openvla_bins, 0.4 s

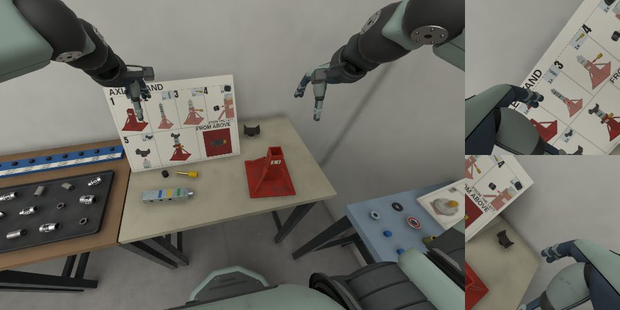R 188 -127 434, 0 64 77, -17 -76 63, 81, tips 13 -11 103, 20 89 104, 5 90 105, -9 34 56. L -239 -134 464, 0 64 77, 17 76 -63, 81, tips 13 11 103, 20 -89 104, 5 -89 105, -9 -34 56. Base. Camera 553, 0 -63 -77

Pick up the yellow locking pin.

127 128 128 128 128 128 255 128 128 128 128 128 128 128 128 128 128 128 128 127 128 128 128 128 128 255 128 128 128 128 128 128 128 128 128 128 128 128 153 193 91
